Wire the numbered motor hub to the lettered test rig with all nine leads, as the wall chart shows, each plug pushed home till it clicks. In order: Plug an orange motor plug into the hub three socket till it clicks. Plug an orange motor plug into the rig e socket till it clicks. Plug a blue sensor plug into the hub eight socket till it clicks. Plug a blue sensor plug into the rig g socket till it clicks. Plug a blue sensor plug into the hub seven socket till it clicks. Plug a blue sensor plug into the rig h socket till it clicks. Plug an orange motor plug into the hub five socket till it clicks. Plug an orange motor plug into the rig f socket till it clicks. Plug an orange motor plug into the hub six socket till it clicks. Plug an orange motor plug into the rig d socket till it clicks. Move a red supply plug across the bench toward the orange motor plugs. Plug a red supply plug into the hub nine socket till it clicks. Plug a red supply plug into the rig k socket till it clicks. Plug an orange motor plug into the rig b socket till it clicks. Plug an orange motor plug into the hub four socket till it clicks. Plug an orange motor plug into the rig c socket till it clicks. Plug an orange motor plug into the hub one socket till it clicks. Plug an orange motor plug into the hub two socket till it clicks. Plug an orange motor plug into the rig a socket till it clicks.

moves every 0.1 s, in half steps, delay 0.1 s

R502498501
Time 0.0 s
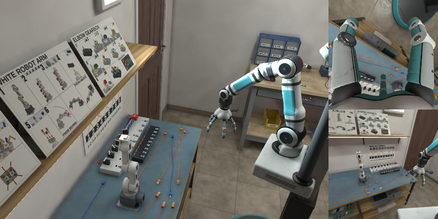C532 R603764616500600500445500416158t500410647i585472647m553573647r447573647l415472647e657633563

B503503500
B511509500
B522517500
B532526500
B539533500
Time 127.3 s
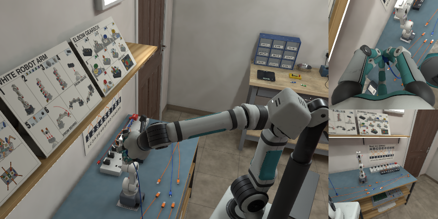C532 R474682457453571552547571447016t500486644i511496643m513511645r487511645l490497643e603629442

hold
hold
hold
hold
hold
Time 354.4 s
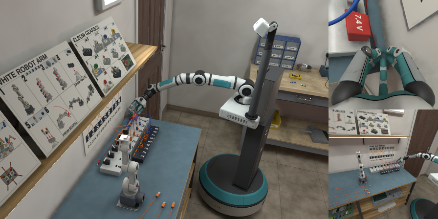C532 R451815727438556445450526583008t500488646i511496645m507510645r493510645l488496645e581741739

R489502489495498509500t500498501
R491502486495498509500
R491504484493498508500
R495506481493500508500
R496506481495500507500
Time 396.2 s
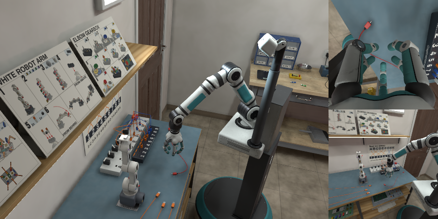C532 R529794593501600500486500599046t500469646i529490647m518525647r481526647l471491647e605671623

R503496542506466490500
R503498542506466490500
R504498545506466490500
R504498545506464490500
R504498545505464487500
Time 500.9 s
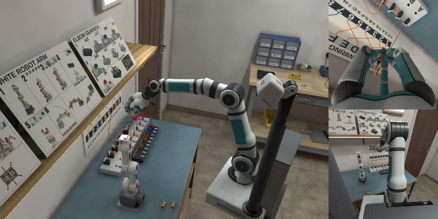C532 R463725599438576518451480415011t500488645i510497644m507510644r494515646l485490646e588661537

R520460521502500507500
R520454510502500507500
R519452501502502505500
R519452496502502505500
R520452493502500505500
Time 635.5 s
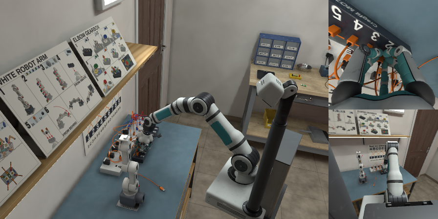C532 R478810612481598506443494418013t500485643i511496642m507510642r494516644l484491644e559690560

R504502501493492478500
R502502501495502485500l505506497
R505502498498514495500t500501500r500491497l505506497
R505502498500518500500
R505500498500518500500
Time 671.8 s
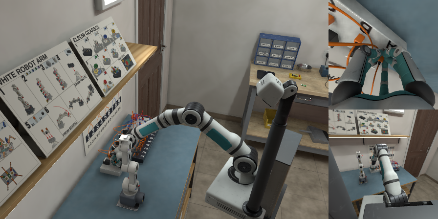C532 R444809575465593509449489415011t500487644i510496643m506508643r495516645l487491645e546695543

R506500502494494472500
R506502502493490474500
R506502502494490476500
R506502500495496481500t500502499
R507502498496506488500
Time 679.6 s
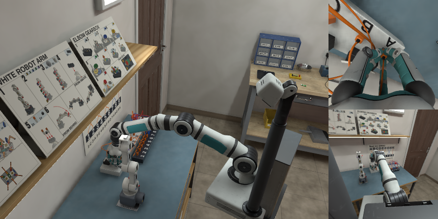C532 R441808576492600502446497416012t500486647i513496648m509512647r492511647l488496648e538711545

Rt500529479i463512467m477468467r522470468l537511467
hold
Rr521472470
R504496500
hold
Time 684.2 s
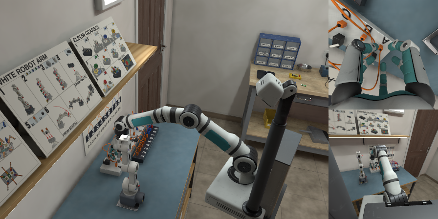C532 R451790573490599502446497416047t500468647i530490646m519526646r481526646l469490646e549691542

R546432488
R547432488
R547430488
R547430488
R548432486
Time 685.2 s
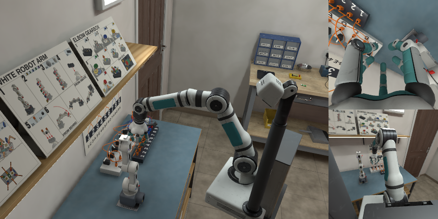C532 R480758567490599502446496416056t500464647i534489646m521529646r479529646l466489646e579665533

R581470497
R584474498m501501500
R584478498
R576484497
R567490498
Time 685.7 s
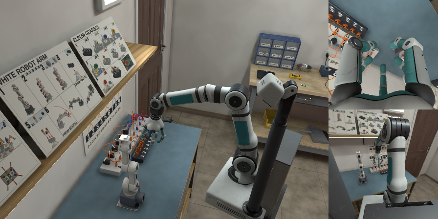C532 R500752567490599502446496416060t500462647i536488646m522531647r477531646l464488646e598657528

R551494501
R536496501
R519498501
hold
hold
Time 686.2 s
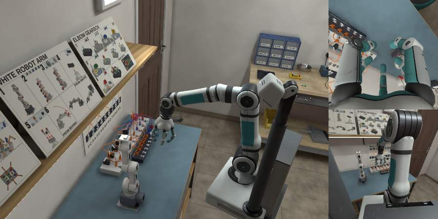C532 R510751566490599502446497416060t500462647i536488646m522531647r477531646l464488646e604656525

hold
hold
hold
hold
hold
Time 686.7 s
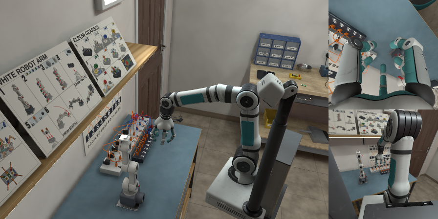C532 R510751566491600502446497416060t500462647i536488646m522531647r477531646l464488646e604656526

hold
hold
hold
hold
hold
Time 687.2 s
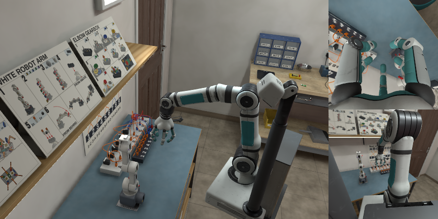C532 R510751566491600502446497416060t500462647i536488646m522531647r477531646l464488646e604656526

done
